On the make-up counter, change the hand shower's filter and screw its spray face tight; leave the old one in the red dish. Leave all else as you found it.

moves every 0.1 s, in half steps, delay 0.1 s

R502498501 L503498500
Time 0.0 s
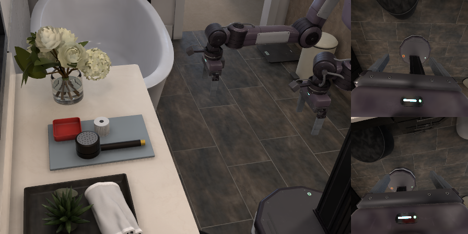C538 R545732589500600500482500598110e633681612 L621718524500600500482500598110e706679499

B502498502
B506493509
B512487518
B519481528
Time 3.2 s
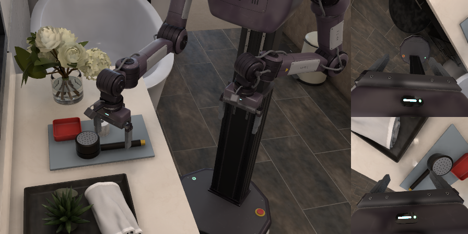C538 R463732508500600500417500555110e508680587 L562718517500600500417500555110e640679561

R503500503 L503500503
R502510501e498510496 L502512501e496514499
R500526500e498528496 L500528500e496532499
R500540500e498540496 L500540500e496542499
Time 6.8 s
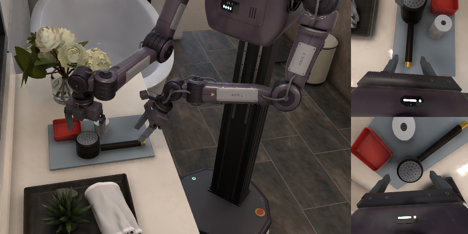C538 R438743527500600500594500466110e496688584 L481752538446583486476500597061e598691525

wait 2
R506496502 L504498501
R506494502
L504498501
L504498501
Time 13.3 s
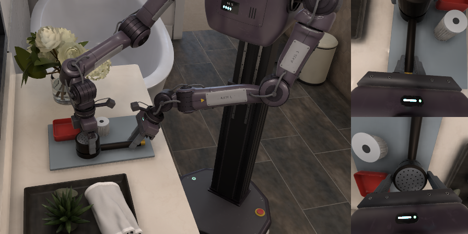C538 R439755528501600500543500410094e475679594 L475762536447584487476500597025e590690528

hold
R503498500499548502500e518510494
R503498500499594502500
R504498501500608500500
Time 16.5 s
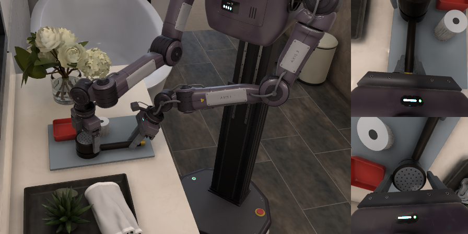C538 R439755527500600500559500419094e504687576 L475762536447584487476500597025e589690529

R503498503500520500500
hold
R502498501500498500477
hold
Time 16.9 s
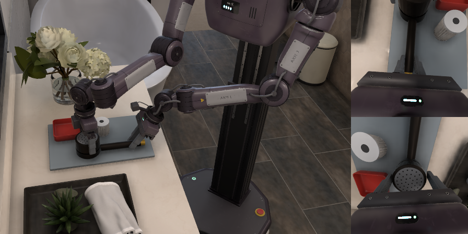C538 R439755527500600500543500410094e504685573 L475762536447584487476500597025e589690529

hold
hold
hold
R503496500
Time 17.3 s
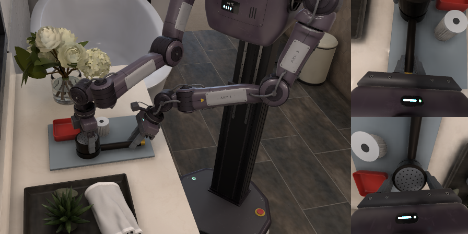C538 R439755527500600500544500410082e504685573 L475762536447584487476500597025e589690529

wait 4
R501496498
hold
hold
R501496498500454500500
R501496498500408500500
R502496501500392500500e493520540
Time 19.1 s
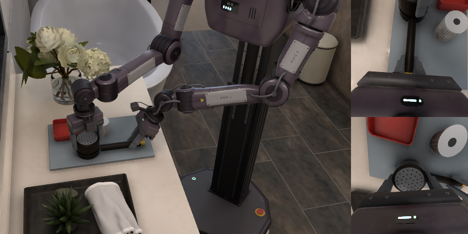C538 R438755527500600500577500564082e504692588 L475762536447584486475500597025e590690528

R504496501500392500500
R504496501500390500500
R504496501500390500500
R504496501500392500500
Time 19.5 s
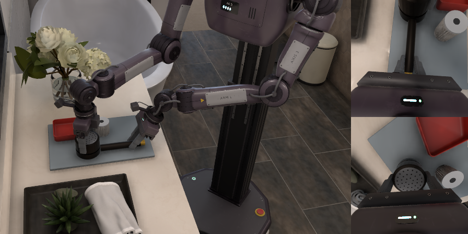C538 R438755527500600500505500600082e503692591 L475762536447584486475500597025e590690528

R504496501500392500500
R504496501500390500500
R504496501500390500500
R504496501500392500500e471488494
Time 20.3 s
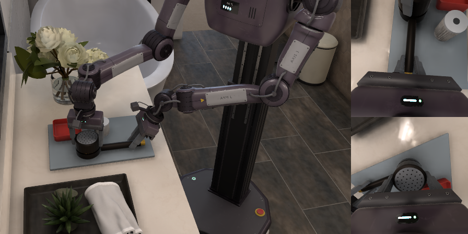C538 R439755527500600500400500494082e495690592 L475762536447584487476500597025e590690528

R502496501500392500500
R502496501500392500500
R502496501500392500500
R502496501500392500500
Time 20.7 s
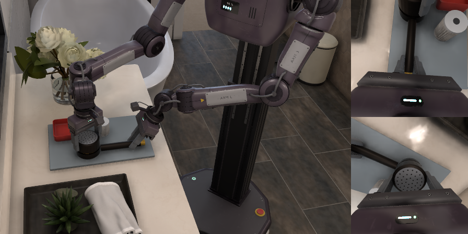C538 R439754527500600500430500429082e487686592 L475762536447584487476500597025e590690528

R502496501500392500500
R502496501500392500500e462474499
R502496501500398500512
R502496501500436500500
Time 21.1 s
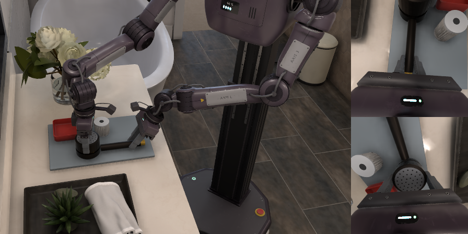C538 R439754527500600500515500401082e478681593 L475762536447584487475500597025e590690529

hold
hold
hold
hold
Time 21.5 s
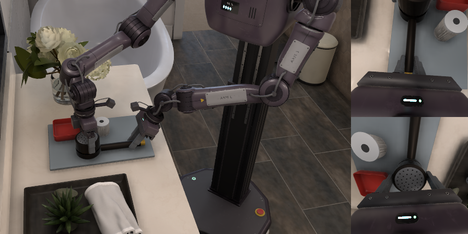C538 R439754527500600500542500409094e475679594 L475762536447584487475500597025e590690529

hold
hold
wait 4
R504498501502544501500
R504498501502590501500
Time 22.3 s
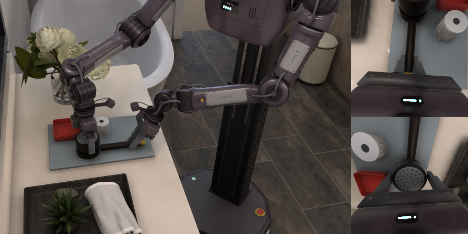C538 R438754527500600500538500407094e475679594 L475762536447584487475500597025e590690528

R504498501500606500500e535522490
R502498501500606500500
R504500501500606500500
R503496500499604502500
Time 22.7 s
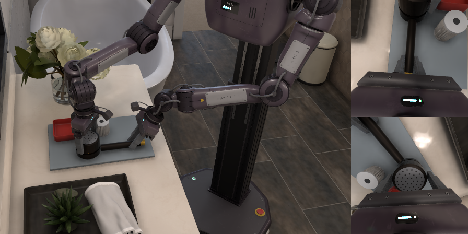C538 R439754527501600500460500408094e482684592 L475762536447584487475500597025e590690529

R503498503500606500500
R502498501502606501500
R503498500502604501500
R504498501500604500500
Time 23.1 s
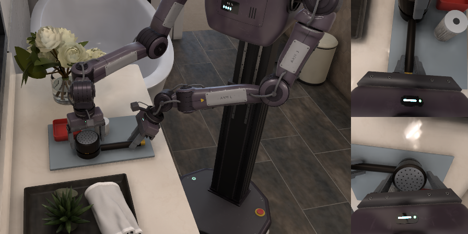C538 R439754527500600500406500466094e491688591 L475762536447584487475500597025e589690529

R503496500499606502500
R502498501502606501500
R502498501502606501500
R503498500500604500500
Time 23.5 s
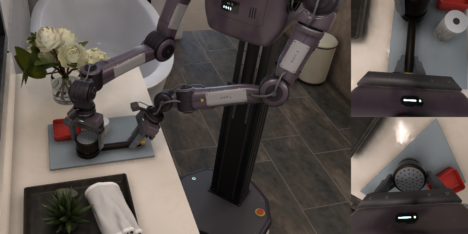C538 R439754527501600500411500545094e498691591 L475762536447584487475500597025e589690529

R503498500499604502500
R503498500500606503500
R502498501502606501500
R502496501500606500500
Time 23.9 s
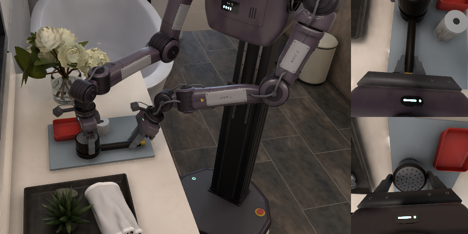C538 R439754527500600500471500596094e502692592 L475762536447584487475500597025e589690529

R503498500500606500500
R503498500500606500500
R502498501500604503500
R503498503502604501500
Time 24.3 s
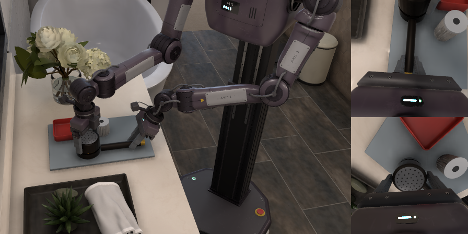C538 R439754527501600500550500587094e503692590 L475762536447584487475500597025e589690529

R503498503500606500500
R503498500500606500500
R503498500502606501500
R502496501502606501500
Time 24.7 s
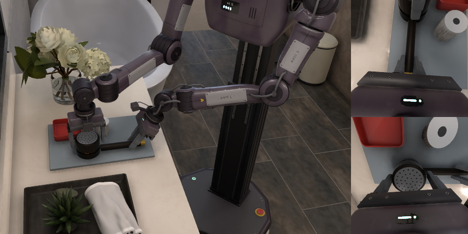C538 R439754527501600500597499524094e504691587 L475762536447584487475500597025e589690529

R502498501500606500500
R502498501500606500500
R503498500502604501500e498484465
R502498501502598501500
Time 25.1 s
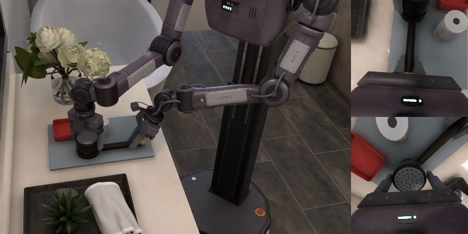C538 R439754527501600500584499446094e503689580 L475762536447584487475500597025e589690529

R504498501500560500500
R504496501500520500500
hold
R502498501502498501477
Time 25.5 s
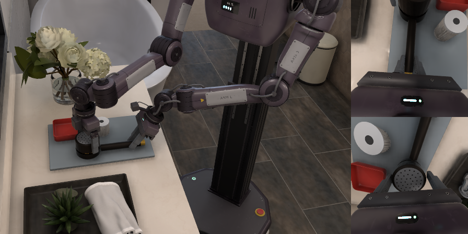C538 R439754527500600500558500419094e504687576 L475762536447584487475500597025e589690529

R502498501
hold
hold
hold
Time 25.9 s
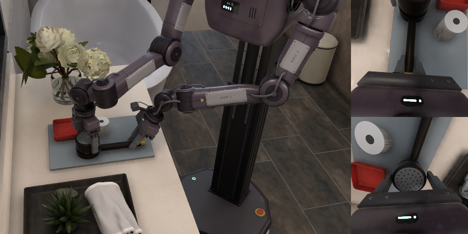C538 R439754527500600500559500419094e503686576 L475762536447584487475500597025e589690529

hold
hold
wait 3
R503498500498456499500
R503498500498410499500
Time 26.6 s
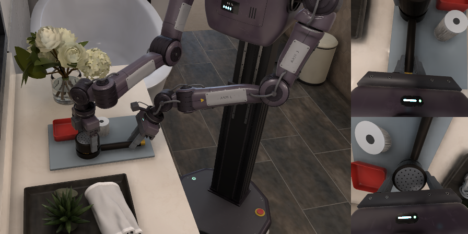C538 R439754527500600501559500419082e503686576 L475762536447584486475500597025e589690529

R503498500498394499500
R503498500498394499500
R504498501500394500500
R504498501500394500500
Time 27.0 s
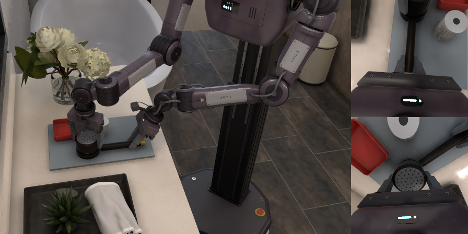C538 R439754527500600500598500480082e503690583 L475762536447584486475500597025e589690529

R504498501500394500500
R504498501501394498500
R504498501501394498500
R504498501500394500500
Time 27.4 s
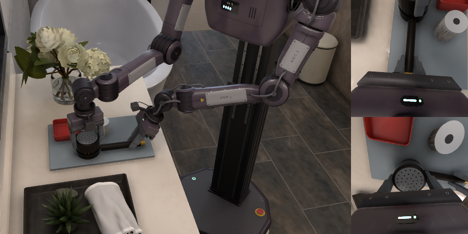C538 R439754527500600500582500557082e504691588 L475762536447584486475500597025e589690529

R504498501500394500500
R504498501500394500500
R504498501500394500500 L503502503501502498500
R504498501500394500500 L503504503501502496500
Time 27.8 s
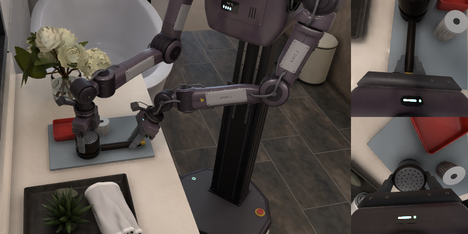C538 R438754527500600500514500599082e503692591 L475762536447584486475500597025e590690529

R504498501500394500500 L503506503
R504498501500394500500 L503508503502502494500
R503498503500394500500 L503508503504502493500e483494499
R503498503500394500500 L503510503e481492495
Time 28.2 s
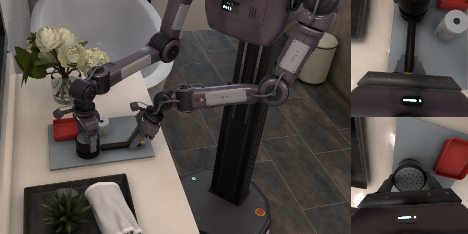C538 R439754527500600500438500578082e502692591 L475762536448584486475500597025e589690529

R503498503500394500500e471490497 L503512503502502494500e483492496
R503498503500396500500 L504512501501502493500e483494499
R503496503500396500500 Le486496501
R503496503500394500500
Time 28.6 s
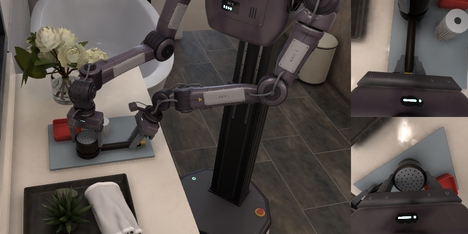C538 R439754527500600500400500509082e497690591 L475763536450586487475500597025e587689527

R504496501500394500500
R504494501500394500500
R503494500500394500500
R503492500500394500500 L504512501503500497500
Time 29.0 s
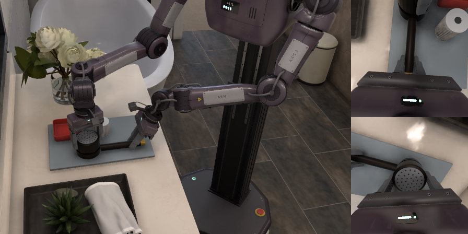C538 R439754527500600500425500434082e490687591 L475763536450586487476500597025e587688527

R503492500500394500500
R503492500500394500500
R503492500499394502500
R503492500499402502500
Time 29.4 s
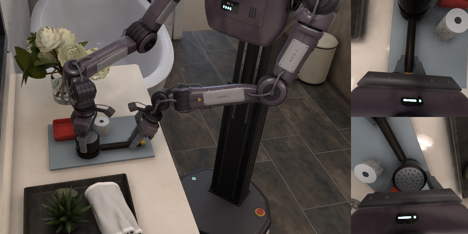C538 R439754527500600501496501400082e480682592 L475763536451586488476500597025e587689527

R503492500498440499500
R503494500498480499500
hold
hold
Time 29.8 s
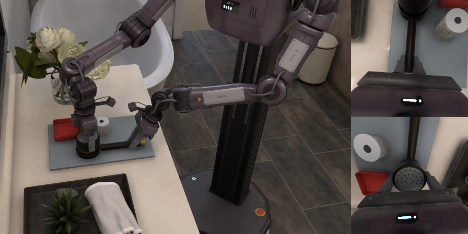C538 R439753527500600500543500410082e475679594 L475763536451586488476500597025e587688527

R500492500
R500482500500504500500
R500474500500518500500e514506483
R501468496500532500500e545522467
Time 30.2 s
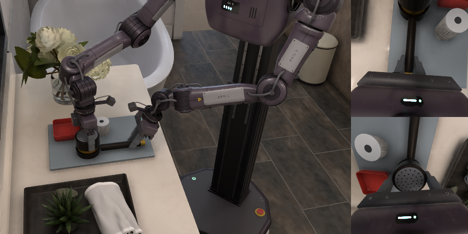C538 R439751527500600500541500409082e475679593 L475763536451586488476500597025e587688527

R494468495500552500500e567532457
R484474494502576501500e566528461
R469482493503592500500e533512478
R455486486502596501500
